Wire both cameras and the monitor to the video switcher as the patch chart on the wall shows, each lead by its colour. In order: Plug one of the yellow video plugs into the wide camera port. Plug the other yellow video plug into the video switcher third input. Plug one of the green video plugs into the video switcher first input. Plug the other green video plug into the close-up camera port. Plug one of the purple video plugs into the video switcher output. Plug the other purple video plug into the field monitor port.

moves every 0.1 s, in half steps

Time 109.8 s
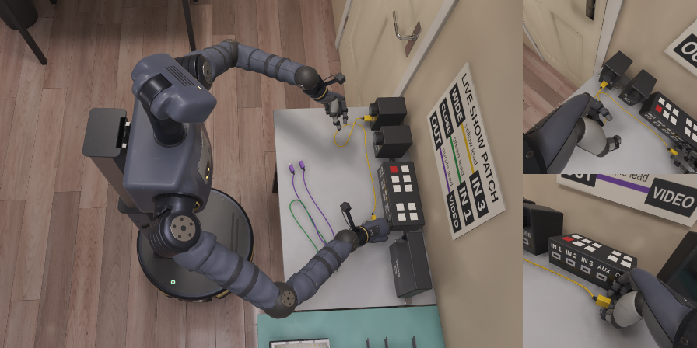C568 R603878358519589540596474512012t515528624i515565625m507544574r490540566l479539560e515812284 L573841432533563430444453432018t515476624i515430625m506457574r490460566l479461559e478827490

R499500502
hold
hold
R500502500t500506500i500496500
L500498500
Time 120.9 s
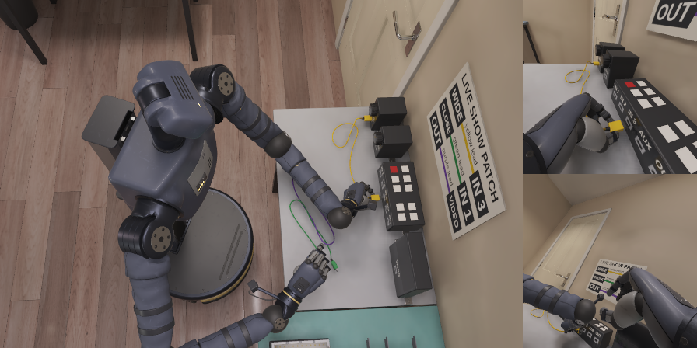C568 R544824320547544577539412526013t515527624i515567625m506543574r490540566l479539559e442815245 L602873377570571503504500400006t515467624i515439626m507454563r490457556l478458551e518839411

R501500502
hold
hold
hold
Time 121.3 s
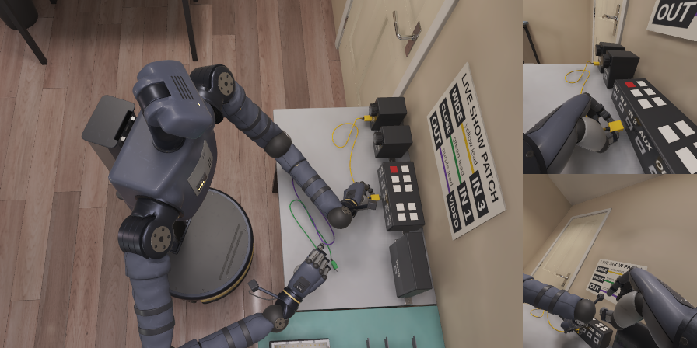C568 R544824320547544577539412526013t515527624i515567625m506543574r490540566l479539559e443815245 L602873377570571503504500400006t515467624i515439626m507454563r490457556l478458551e518839411

L506500502503502497500
L510500501506502495500
L508500500505502497500
hold
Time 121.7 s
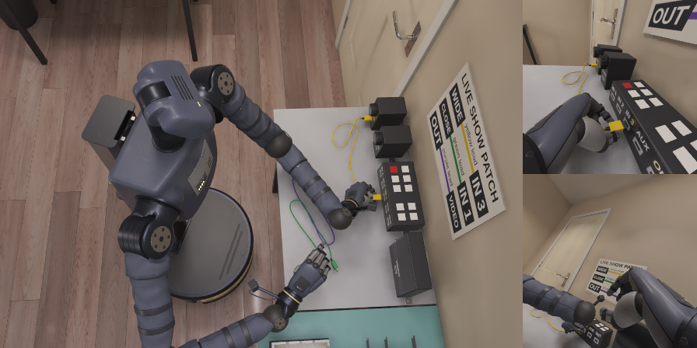C568 R544824320547544577539412526013t515527624i515567625m506543574r490540566l479539559e443815245 L603873377572570504503503400006t515467624i515439626m507454563r490457556l478458551e519839411

hold
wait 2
L503500503
L505500504
L506500502
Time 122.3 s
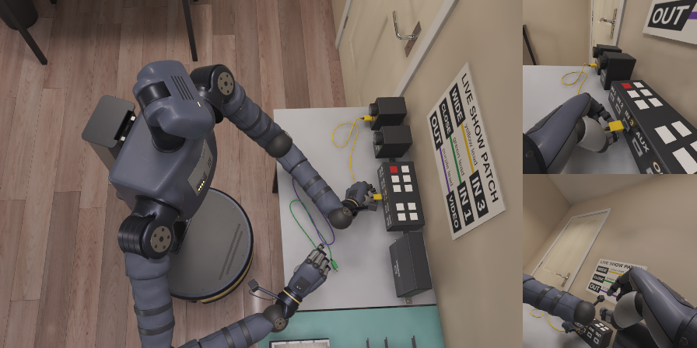C568 R544824320547544577539412526013t515527624i515567625m506543574r490540566l479539559e443815245 L604873378572570504503503400006t515467624i515439626m507454563r490457556l478458551e519839411

L506500500
L508498500496498501500
L513498500491496502500
L511500499494496500500
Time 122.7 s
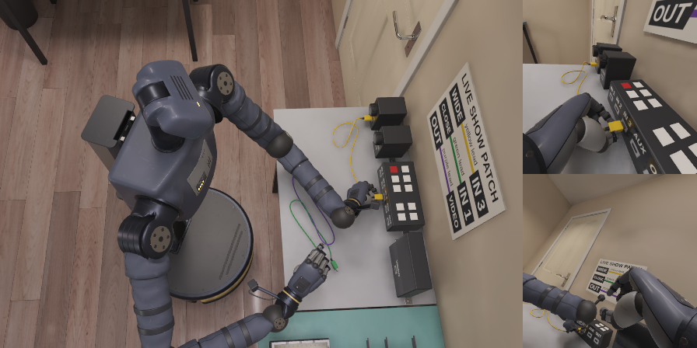C568 R544824320547544577539412526013t515527624i515567625m506543574r490540566l479539559e443815245 L605873378571570503504500400006t514467624i515439626m507454563r490457556l478458551e520838410

hold
R502502501
hold
L508500500498500499500
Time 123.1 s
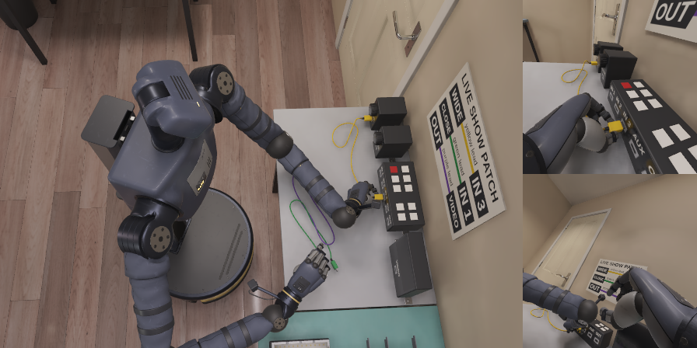C568 R544824320547544577539412526013t515527624i515567625m506543574r490540566l479539559e443815245 L605873378571570503505499400006t513467624i515439626m507454563r490457556l478458551e520838410

L513500500493498496500
L517502499487496494500
L520502497489496495500
L520502495490498497500
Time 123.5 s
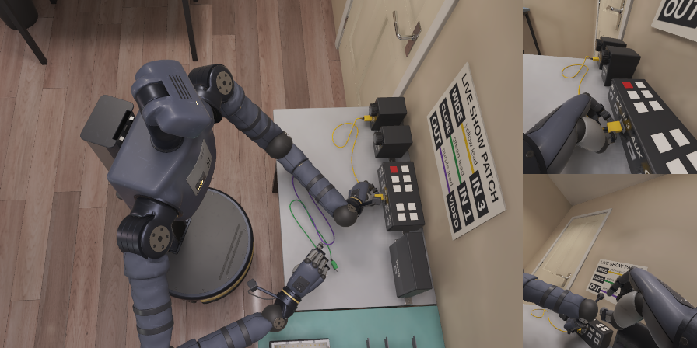C568 R543824321547544577539412526013t515527624i515567625m506543574r490540566l479539559e443815245 L606873378573569500508492401005t510466623i515439626m507454563r490457556l478458551e520838410

L521502492
L519502491496500499500
L514498489496500499500
L512496489496500499500
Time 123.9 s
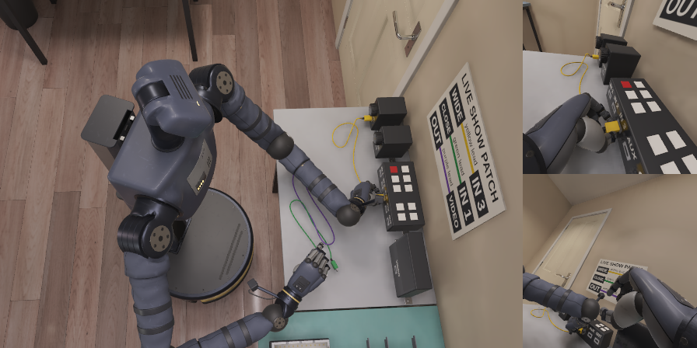C568 R544824321547544577539412526013t515527624i515567625m506543574r490540566l479539559e443815245 L608873378573568500510489401005t510466623i515438626m507454563r490457556l478458551e520837409

L510496493
L512498495
hold
L510500493
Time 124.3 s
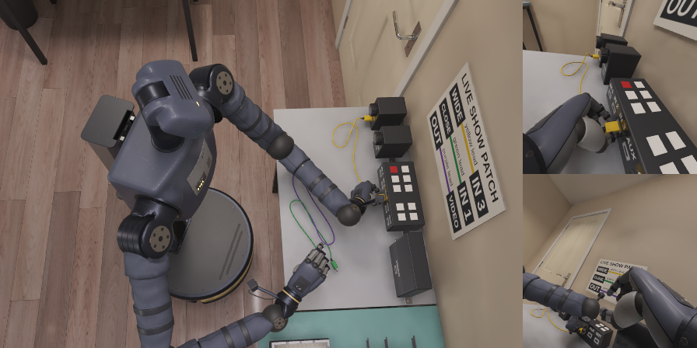C568 R544824321547544577539412526013t515527624i515567625m506543574r490540566l479539559e443815245 L608873378573569500510489401005t510466623i515438626m507454563r490457556l478458551e520837409

hold
L511500491
hold
hold
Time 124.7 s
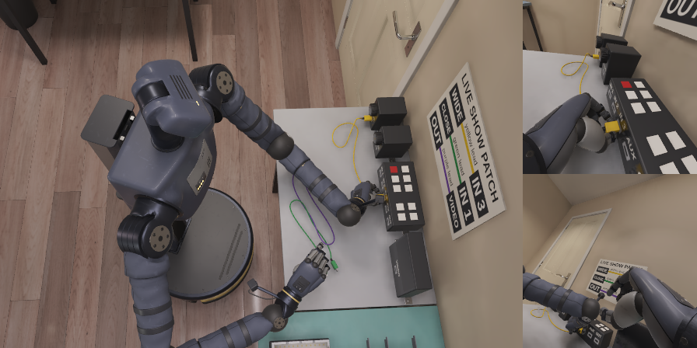C568 R544824321547544577539412526013t515527624i515567625m506543574r490540566l479539559e443815245 L608873378573569500510489401005t510466623i515438626m507454563r490457556l478458551e520837408

L501500496512510501500
L494500500526516503500
L494500500520512502500
L494500500508504500500
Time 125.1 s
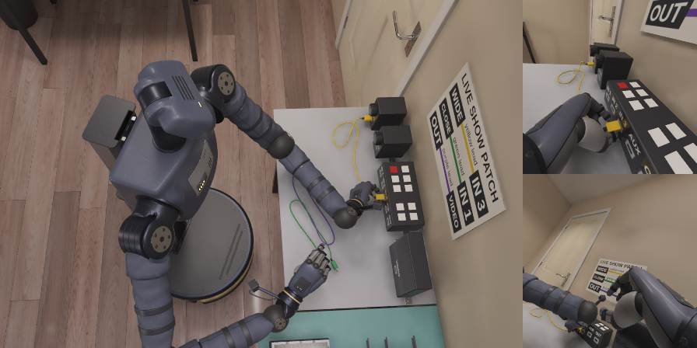C568 R544824320547544577540412526013t515527624i515567625m506543574r490540566l479539559e442815245 L607873378572569503503502400005t514467624i515439626m507454563r490457556l478458551e520838410

hold
hold
L495498503
hold
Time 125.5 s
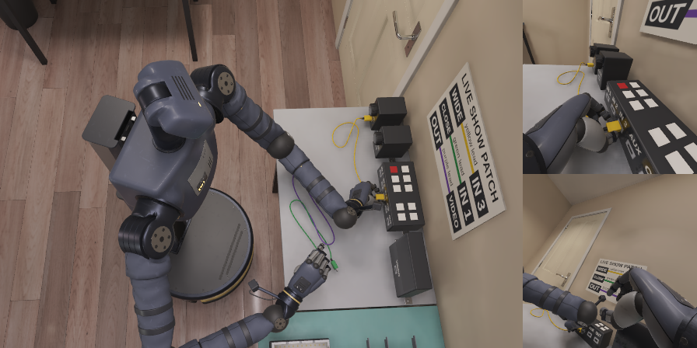C568 R544824320547544577540412526013t515527624i515567625m506543574r490540566l479539559e442815245 L607873378572569503503502400006t514467624i516439626m507455563r490457556l478458551e520838410

hold
R514518496496500505500t500499500 L494500500
R532538491492502512500t500505499i500495499m500500499r500500499 Lt504475490i505526488m500500502r500500502l500501501
R548550487482504526500t500501500i500499500m500501500 L494500500502500501500t502494498i501507497m500502507r501503503l501502505
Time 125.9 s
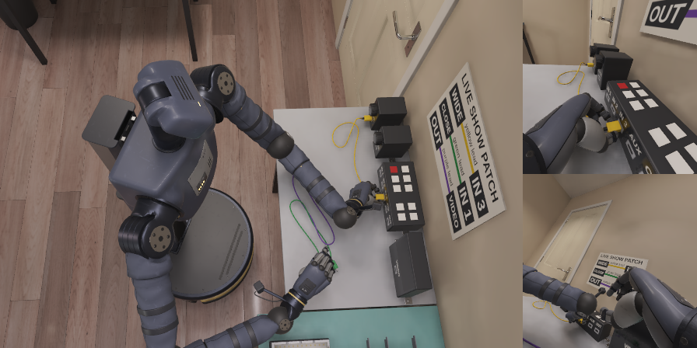C568 R549831319544551574546416530011t515529624i515565625m506543574r490540566l479539559e446814246 L607873378572569503503502400006t514467624i515439626m507455564r490458557l478459552e520838410

R557554483473506542500t501508498i501493498m500500499 Lt501508500i500493499m500501507r501503507
R557546483470508547500t500498501i500501501m500500501 L496500501500500500500t501509500i500491499m500501509r500501507l501502507
R551540484470508547500t501505499i501494499m500500499r500500499e581408492 L496496501t500509500i499490500r500500506
R548540487470508547500t499496501i499504501m500500501r500500501 L481482501t500505501i499495501m499501505
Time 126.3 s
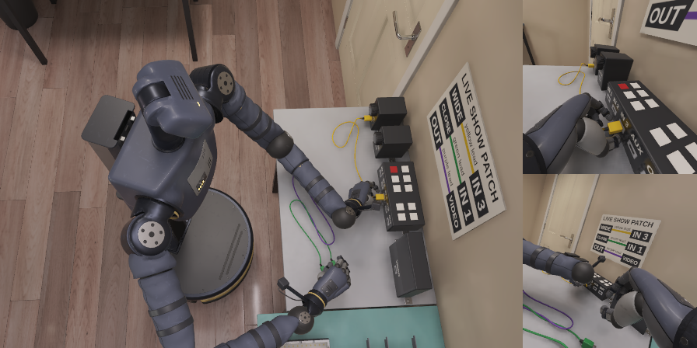C568 R560842315524578558573446542006t516532623i516562625m506543573r490540565l479539559e462798243 L606872378572569504503503400019t515476624i515429625m507456573r490460565l479461559e520838410

R545542490471506550500 L463466500498502499500m499500502e490512526
R542544491471508548500r500500501 L448456493483510501500t500499500i500501500e480524548
R537548494472508546500 L441450489468522503500e469530564
R529556500476506541500 L443452488457530504500e461530570
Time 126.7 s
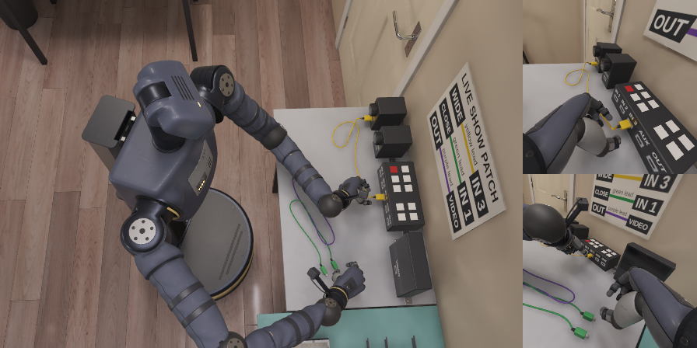C568 R568854312496591540588484545012t515528624i515566625m507543574r490540566l479539559e484777251 L594862375570569483491486401018t515476624i515429625m506457574r490460566l479461559e515843420

R519562508482506534500 L453462484450536506500i500501500e460524567
R509560513487504523500 L460470480449538512500e461518564
R501544511 L465476477447538516500e465512554
R496524507 L466478475449538518500e470510547
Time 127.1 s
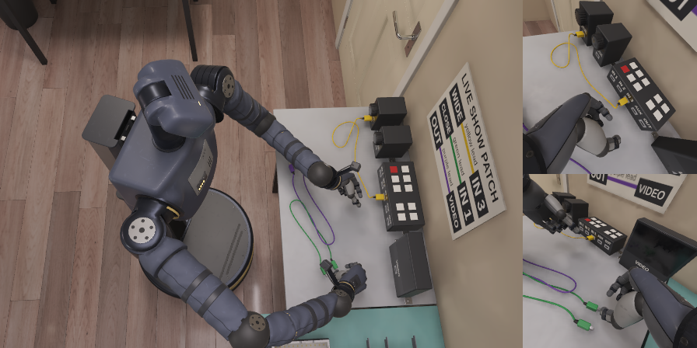C568 R569865314483593534590500544012t515528624i515566625m507543574r490540566l479539559e496776262 L584856369552560439469447421018t515476624i515430625m506457574r490460566l479461559e507847433

R497508503 L464478473450540523500e477506537
R498502501500500500500 L463474468455536524500e485504523
L460474465464530523500e491502508
L463476470474522517500
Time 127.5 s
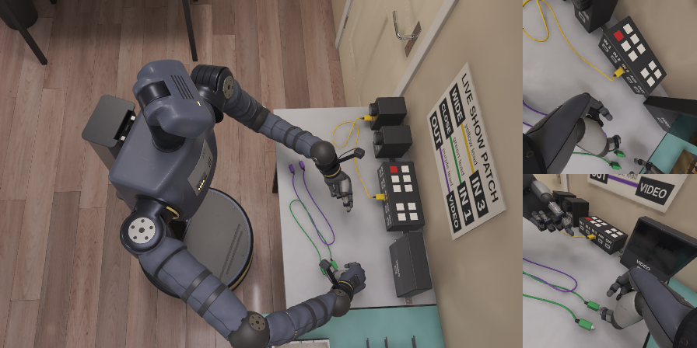C568 R569865315484593534590500544012t515528624i515566625m507543574r490540566l479539559e496777262 L575849361525544413464421450018t515476624i515430625m506457574r490460566l479461559e503848439

L471482477486512511500
L481488486494506505500
hold
hold
hold
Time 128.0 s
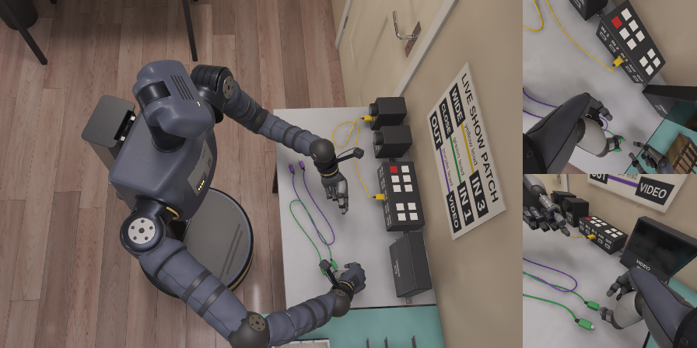C568 R569865315484593534590500544012t515528624i515566625m507543574r490540566l479539559e496777262 L571847359520540411465418455018t515476624i515430625m506457574r490460566l479461559e503848438

hold
R498516506
R495536511
R491548516
